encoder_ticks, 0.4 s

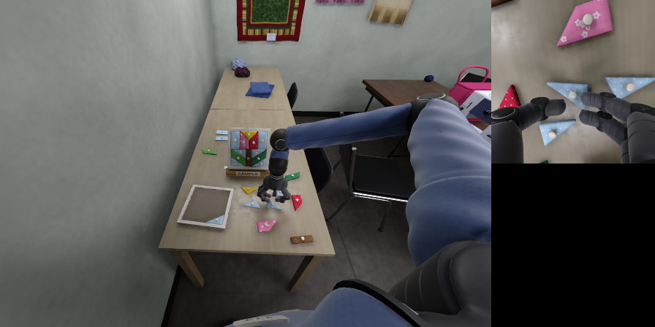R joints 85 54 -110 116 -70 -13 91, 611 -320 37, -1 -1 -100, 51 86 -1, 20, tips 0 -22 159, 15 20 160, -15 20 160. Torso joints 764. Base. Head -17 43. Camera 135 -32 809, 69 -21 -69, -30 -96 0
3016,2661,798,3366,1249,1901,3082,20,0,-22,159,15,20,160,-15,20,160,764,0,0,2048,1852,2541

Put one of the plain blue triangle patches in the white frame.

2991,2657,795,3348,1270,1885,3066,20,0,-22,159,15,20,160,-15,20,160,764,0,0,2048,1852,2541
